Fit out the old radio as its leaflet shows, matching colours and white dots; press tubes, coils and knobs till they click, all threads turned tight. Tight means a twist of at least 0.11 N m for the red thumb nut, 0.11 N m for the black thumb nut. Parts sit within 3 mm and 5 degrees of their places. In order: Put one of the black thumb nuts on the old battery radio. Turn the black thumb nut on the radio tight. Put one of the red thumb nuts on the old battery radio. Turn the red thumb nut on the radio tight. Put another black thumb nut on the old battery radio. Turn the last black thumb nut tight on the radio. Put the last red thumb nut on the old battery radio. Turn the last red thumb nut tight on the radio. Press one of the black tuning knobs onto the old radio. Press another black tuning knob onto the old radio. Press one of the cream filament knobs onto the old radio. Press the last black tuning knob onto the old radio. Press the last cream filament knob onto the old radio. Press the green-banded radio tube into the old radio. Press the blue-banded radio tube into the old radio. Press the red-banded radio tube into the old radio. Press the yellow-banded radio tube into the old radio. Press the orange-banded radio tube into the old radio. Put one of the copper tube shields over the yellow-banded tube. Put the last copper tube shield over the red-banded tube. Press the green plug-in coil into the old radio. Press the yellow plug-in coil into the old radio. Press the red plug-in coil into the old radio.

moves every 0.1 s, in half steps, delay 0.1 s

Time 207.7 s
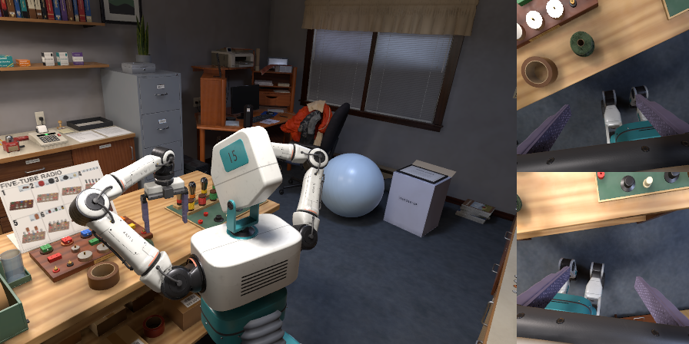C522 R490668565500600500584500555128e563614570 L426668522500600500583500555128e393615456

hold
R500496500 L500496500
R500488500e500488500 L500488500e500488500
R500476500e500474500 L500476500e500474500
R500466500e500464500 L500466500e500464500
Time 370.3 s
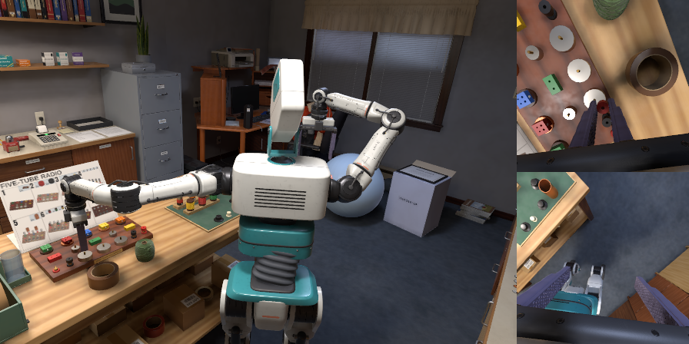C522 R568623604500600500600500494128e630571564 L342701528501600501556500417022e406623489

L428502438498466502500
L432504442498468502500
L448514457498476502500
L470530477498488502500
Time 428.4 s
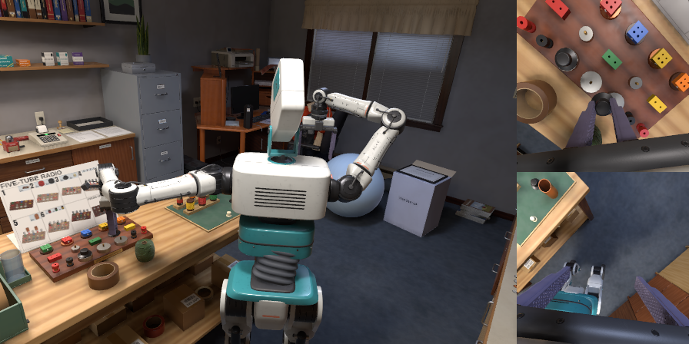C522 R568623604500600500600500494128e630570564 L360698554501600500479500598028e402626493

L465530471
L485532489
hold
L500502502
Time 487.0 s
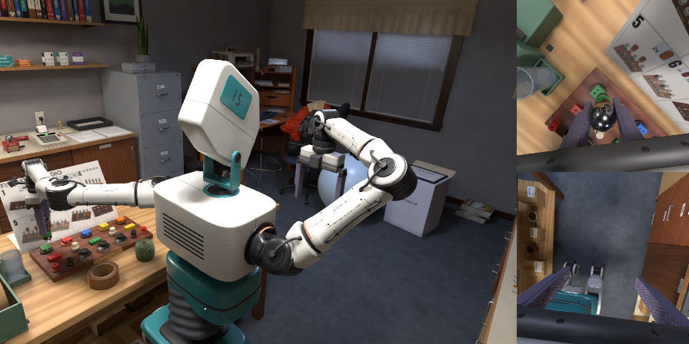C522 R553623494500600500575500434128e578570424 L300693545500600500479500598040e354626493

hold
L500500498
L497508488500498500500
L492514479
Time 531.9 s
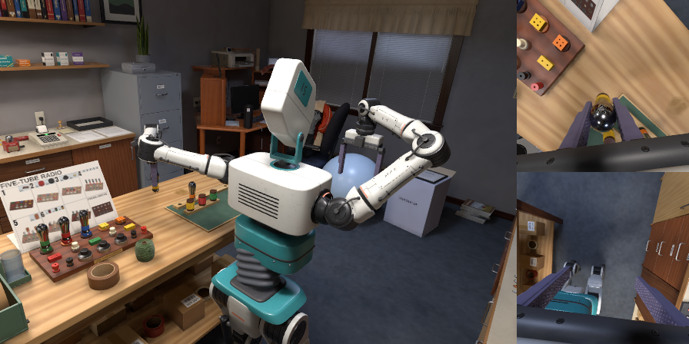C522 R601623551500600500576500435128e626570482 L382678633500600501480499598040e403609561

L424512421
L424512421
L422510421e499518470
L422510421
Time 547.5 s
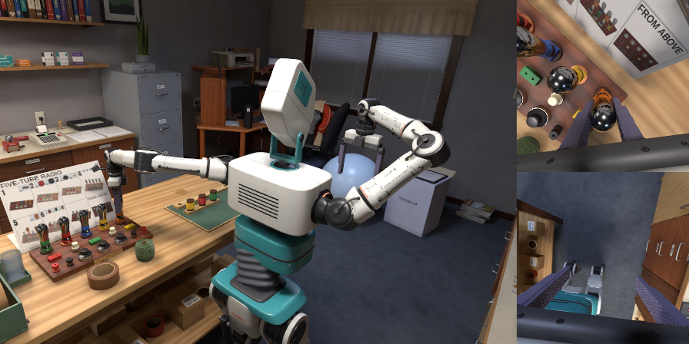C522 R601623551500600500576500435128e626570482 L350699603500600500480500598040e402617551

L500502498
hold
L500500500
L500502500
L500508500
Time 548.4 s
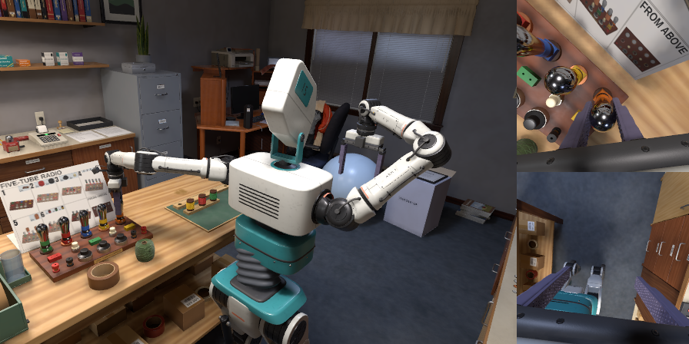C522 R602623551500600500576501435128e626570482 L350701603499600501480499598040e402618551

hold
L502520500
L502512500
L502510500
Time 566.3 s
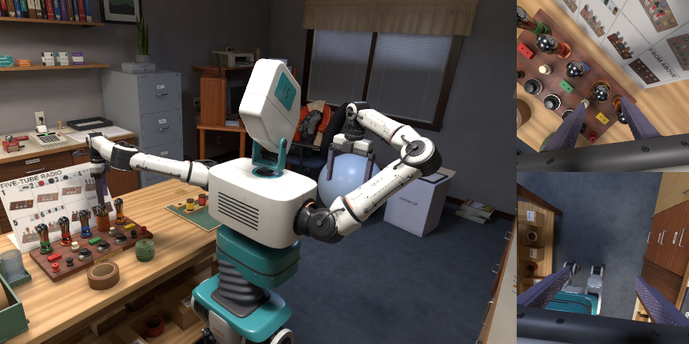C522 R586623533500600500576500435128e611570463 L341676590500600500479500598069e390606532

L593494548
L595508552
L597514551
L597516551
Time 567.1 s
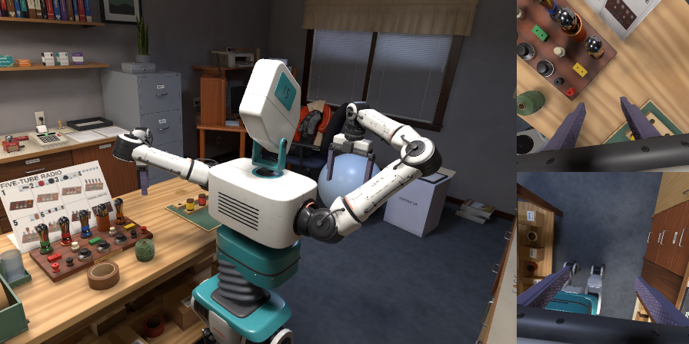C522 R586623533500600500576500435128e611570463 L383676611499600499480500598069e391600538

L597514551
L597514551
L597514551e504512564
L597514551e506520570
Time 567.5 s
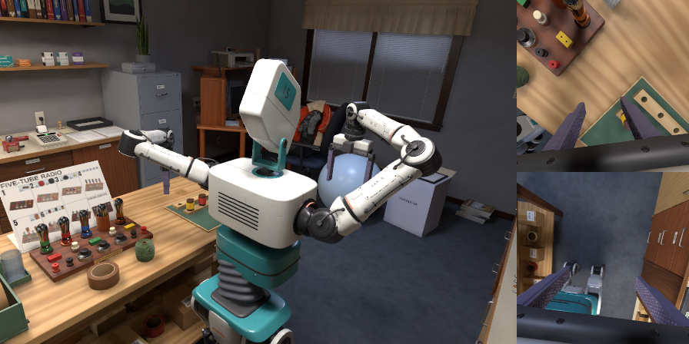C522 R586623533500600500576500435128e611570463 L404679623500600499480500598069e392599550

L597512551
L597512551
L595514552502502500500
L595514552
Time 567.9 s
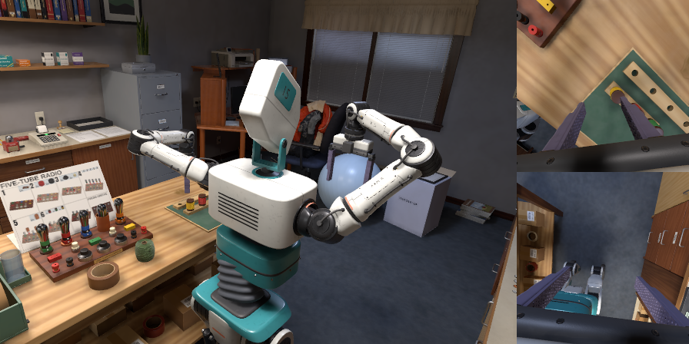C522 R586623533500600500576500435128e611570463 L426682634500600499480501598069e395604567

L597514551
L597514551
L597514551
L597514551
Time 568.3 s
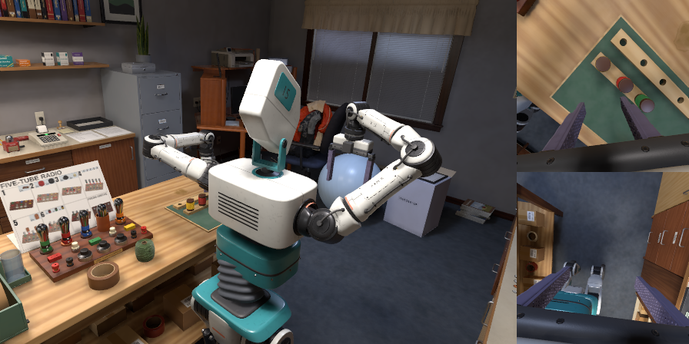C522 R586623533500600500576500435128e611570463 L447685645500600500480500598069e402615586

L597514551
L597512551e583568569
L597514551e590548562
L597512551502502500500e597540555
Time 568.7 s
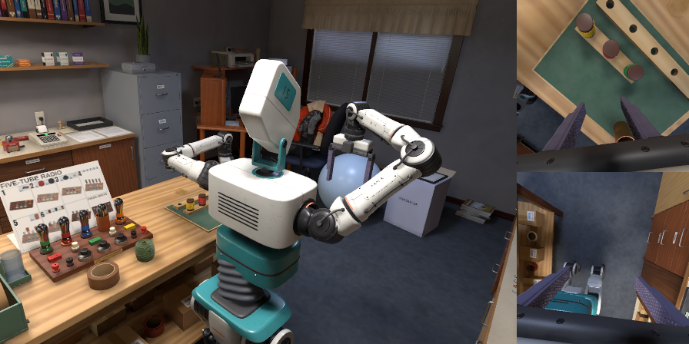C522 R586623533500600500576500435128e611570463 L469688656500600499480501598069e418633603

L595514552
L593518550
L587522546
L557532533
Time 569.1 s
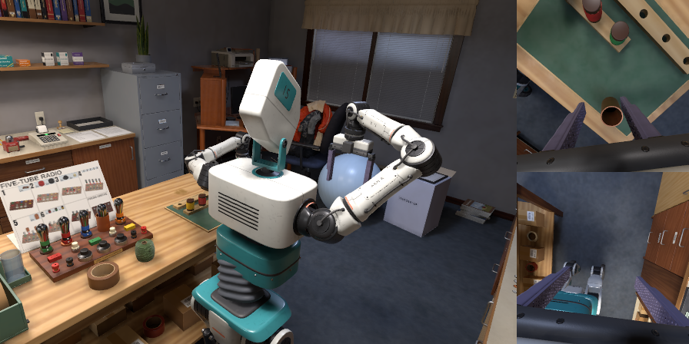C522 R586623533500600500576500435128e611570463 L490692667500600499481501598069e441640614

L528538516
L507528505
hold
hold
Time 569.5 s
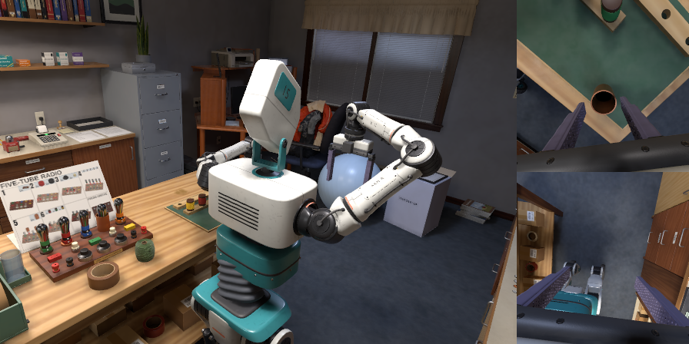C522 R586623533500600500576500435128e611570463 L498698672500600500481500598069e450642616

hold
L498516502
L498532504
L500540502
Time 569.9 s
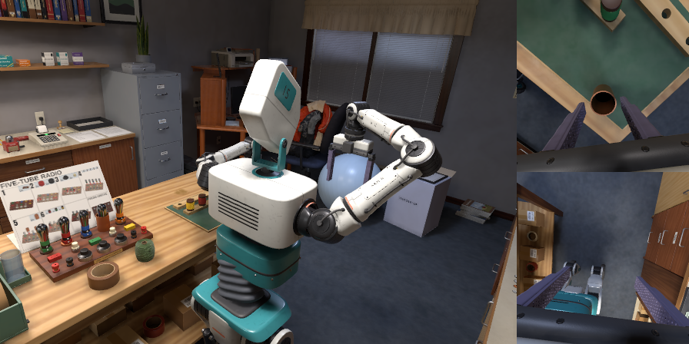C522 R586623533500600500576500435128e611570463 L498700672500600500481500598069e450643615

L500540500
L500534500
L500526500
L500514500
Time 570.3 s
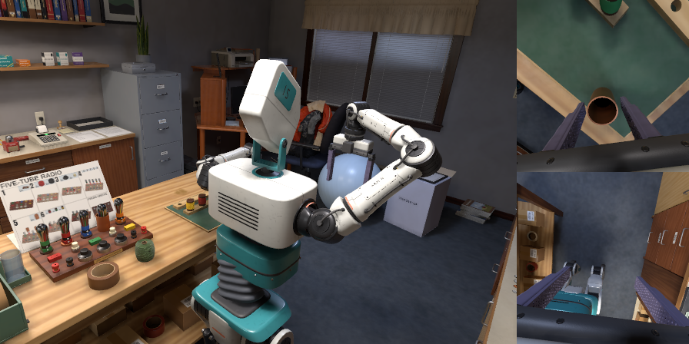C522 R586623533500600500576500435128e611570463 L498708672500600500481500598069e450645615

L500504500
hold
hold
L500500500500500500494
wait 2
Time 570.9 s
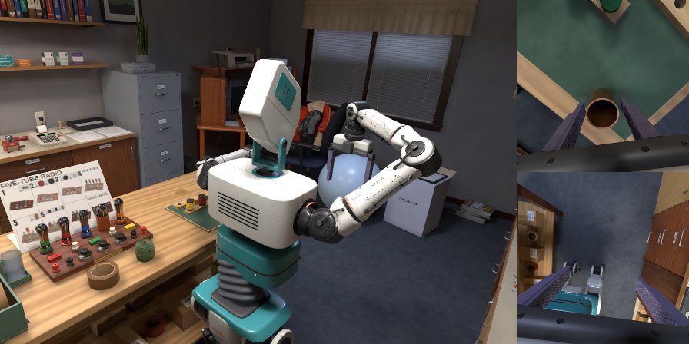C522 R586623533500600500576500435128e611570463 L498710672500600500481500598069e450646615

L500500500500500500494
hold
L500500500500500500494
hold
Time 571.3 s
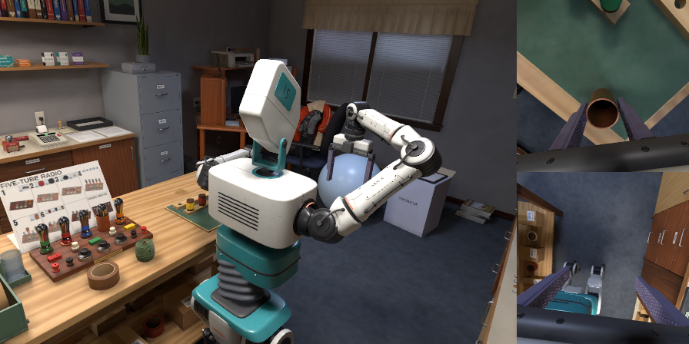C522 R586623533500600500576500435128e611570463 L498710672500600500481500598057e450646615

L500500500500500500494
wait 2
L500494500
L500472500
L494446497
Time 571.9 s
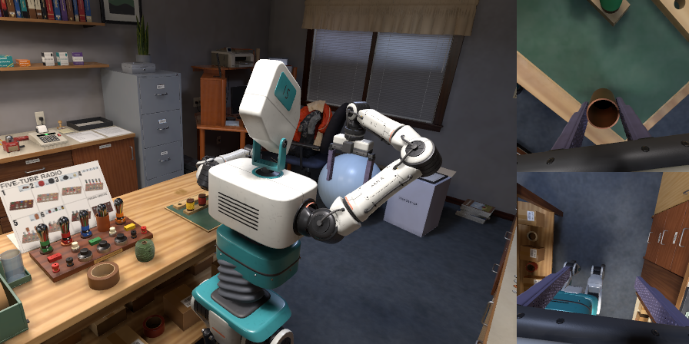C522 R586623533500600500576500435128e611570463 L498709672500600500481500598053e450646615

L471432487500502500500
L446434477
L421452469498502500500
L406472460498504500500
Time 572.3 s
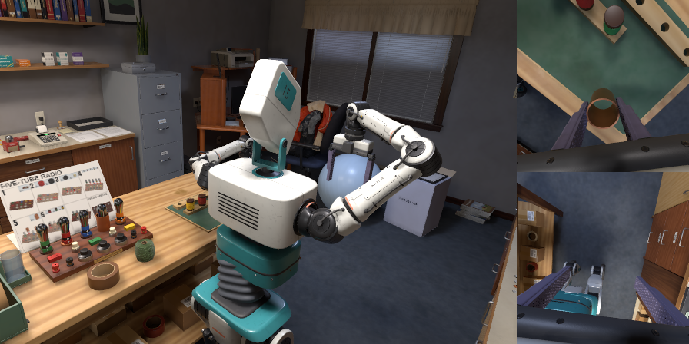C522 R586623533500600500576500435128e611570463 L490695669500600501482499598053e442641614

L400480457498504500500
L400480457498504500500
L400480457498504498500
L400480457498504500500
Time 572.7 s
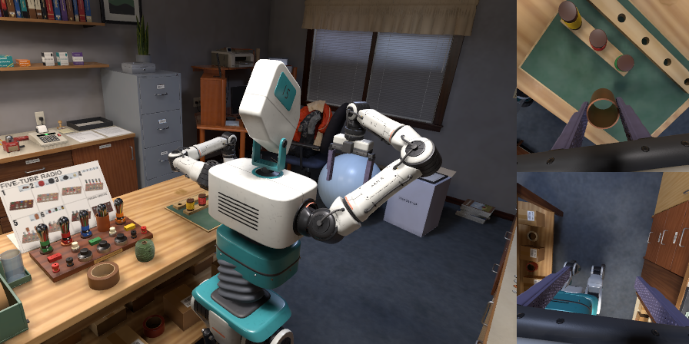C522 R586623533500600500576500435128e611570463 L468690660500600501485499599053e421634605

L400480459498504500500
L400480459498504500500
L400480457498504500500
L400480457498504500500
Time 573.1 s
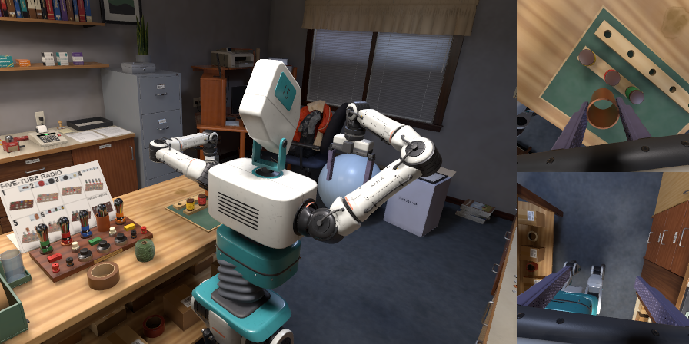C522 R586623533500600500576500435128e611570463 L446686651500600501488500599053e405619590

L400480459500504500500
L402478459500504500500
L400478459498504500500e478466432
L400480459498504500500e480478436
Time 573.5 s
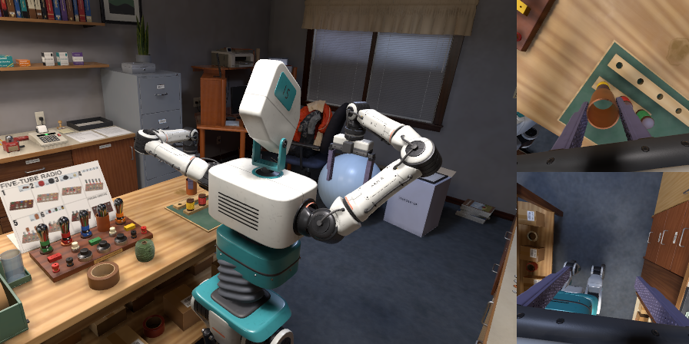C522 R586623533500600500576500435128e611570463 L424681641501600501492500600053e397605573

L400480459498504502500e484482437
L402480459500504502500
L402480459500504502500
L400480459498504500500
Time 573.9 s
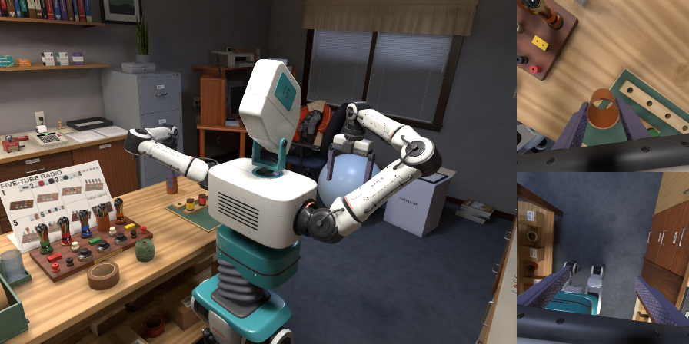C522 R586623533500600500576500435128e611570463 L402677632501600501495499600053e393601559

L400480459498504500500
L402478459500504502500
L402478457500504502500
L400480459
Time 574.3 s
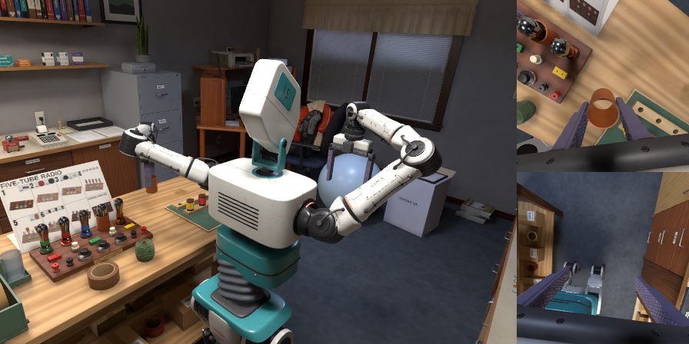C522 R586623533500600500576500435128e611570463 L380672623501600500498500600053e392599550

L400480459498504502500
L402480459500506502500e495510492
L402480459500504502500e494516501
L400480459498504502500
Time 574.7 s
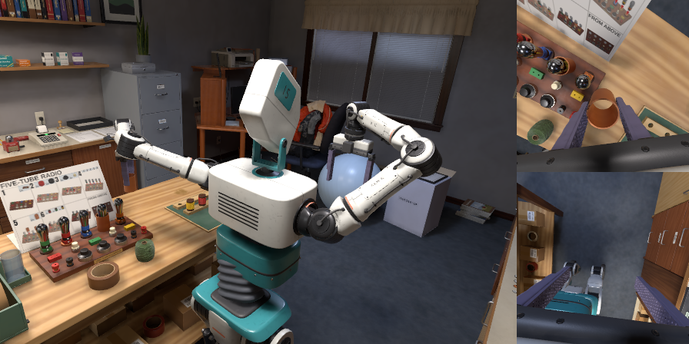C522 R586623533500600500576500435128e611570463 L357668614501600500501500600053e391601546

L402484461498504502500
L410490464500504502500
L439510475
L469528489
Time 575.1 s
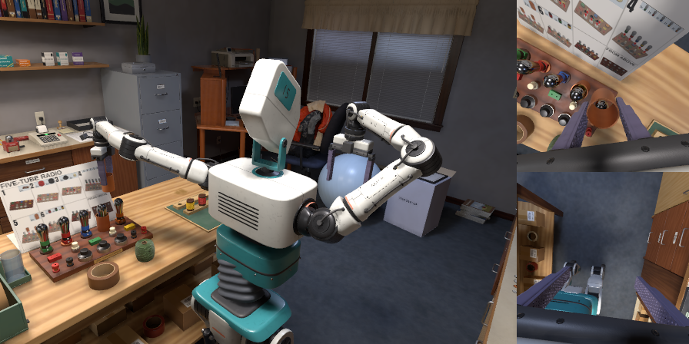C522 R586623533500600500576500435128e611570463 L337665605501600501504499600053e391604552

L488524497
L498508500
hold
hold
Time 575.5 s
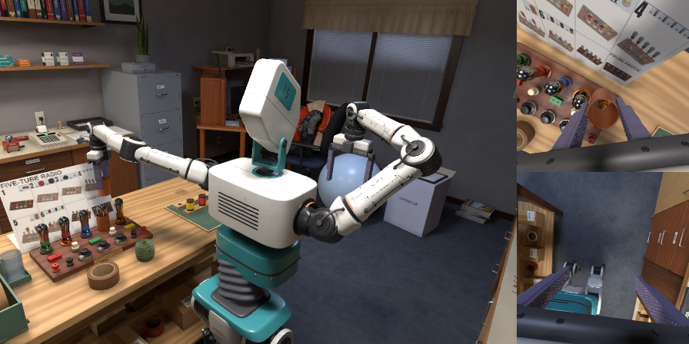C522 R586623533500600500576500435128e611570463 L335669604500600500504500600053e390607553

B500500501
B500500510
B500500527
L498500498 B500500544
R498500502 L496500496 B500500556
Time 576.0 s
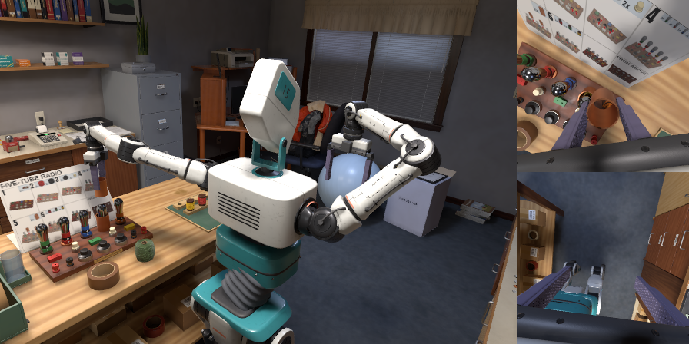C522 R585623536500600500578500438128e612570467 L331669598500600500501500600053e388607549

B500500560
B500500556
B500500545
B500500529
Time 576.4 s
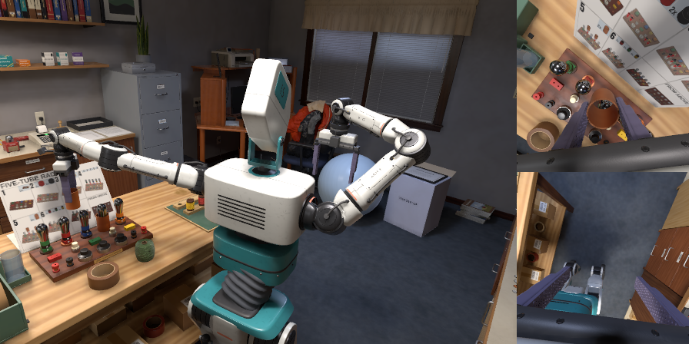C522 R576623550500600500588500452128e615570487 L315669566500600501483500599053e380607529

R502500498 L502500502 B500500511
L502500504
hold
hold
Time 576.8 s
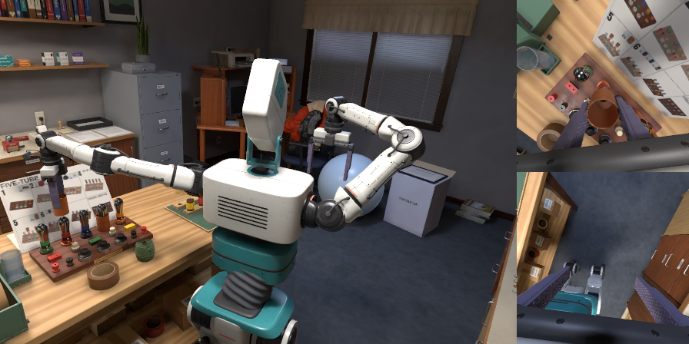C522 R573623553500600500590500457128e615570493 L312669557500600500478500598053e378607522

hold
L500510500
L498522500
L498532500
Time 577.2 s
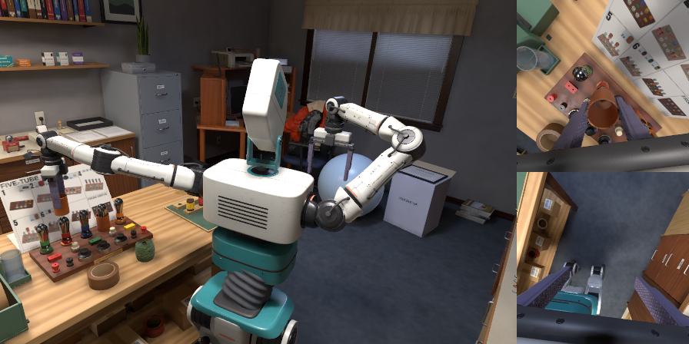C522 R573623553500600500590500457128e615570492 L312670557500600500478500598053e378607522

L500540500
L500548500
L500552498
L500556500
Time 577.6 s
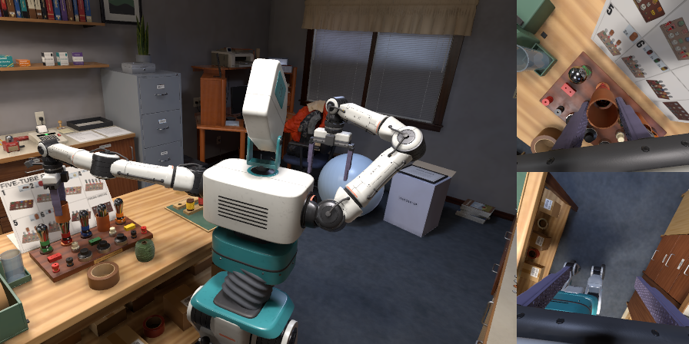C522 R573623553500600500590500457128e615570493 L311679557500600500478500598053e377611521

L500556500
L500556500
L500552500
L500544500
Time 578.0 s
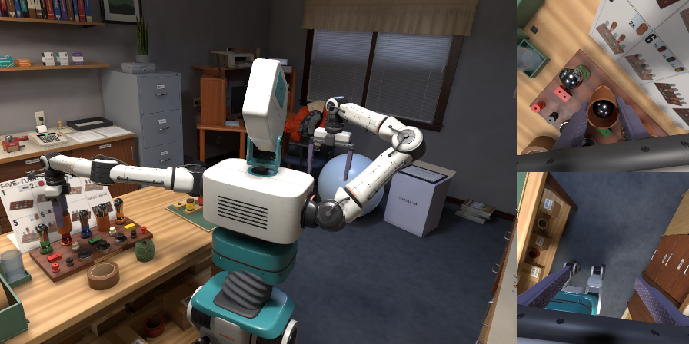C522 R573623553500600500590500457128e615570493 L311692557500600500478500598053e377617520

L500534500
L500524500
L500520500
L500520500
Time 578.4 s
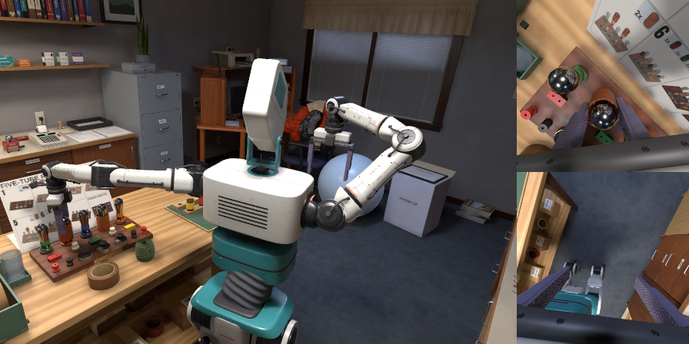C522 R573623553500600500590500457128e615570493 L311700557500600500478500598053e376620521

L500520500
L500518500
L500516500
L500510500
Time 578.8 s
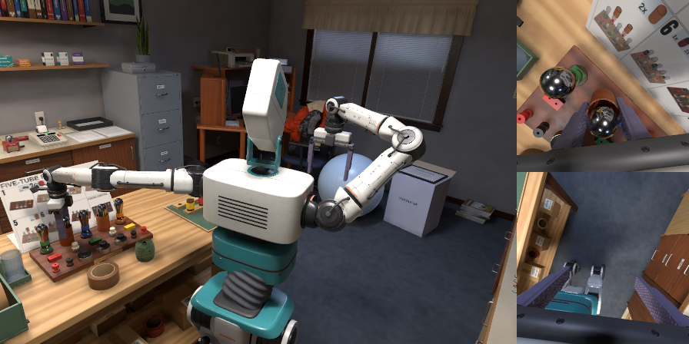C522 R573623553500600500590500457128e615570493 L311704557500600500478500598053e376623521

L500504500
hold
hold
L500502500500500500513
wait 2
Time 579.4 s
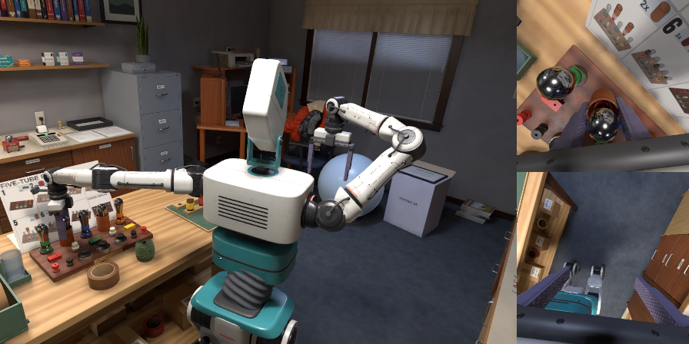C522 R573623553500600500590500457128e615570493 L311706557500600500478500598053e376623522

hold
hold
hold
L500484500
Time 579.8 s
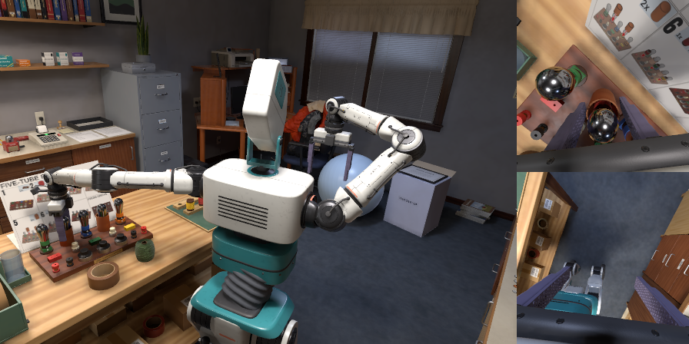C522 R573623553500600500590500457128e615570493 L311706557500600500478500598066e376623522

L500458500
L500434498
L500418500
L502412504
